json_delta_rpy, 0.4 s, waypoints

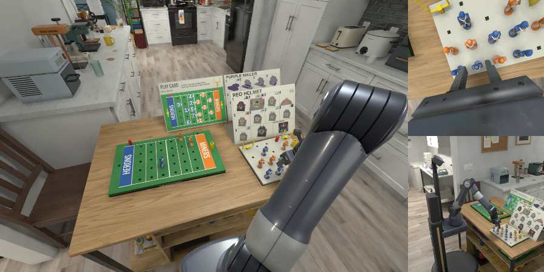R 387 -341 109, 35 2 -94, 7 -100 1, 44. Base. Head -14 44. Camera 20 132 726, 70 -18 -69, -25 -97 0

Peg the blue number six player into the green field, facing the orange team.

{"arm": {"position": {"x": 1.3, "y": 1.0, "z": -46.0}}}
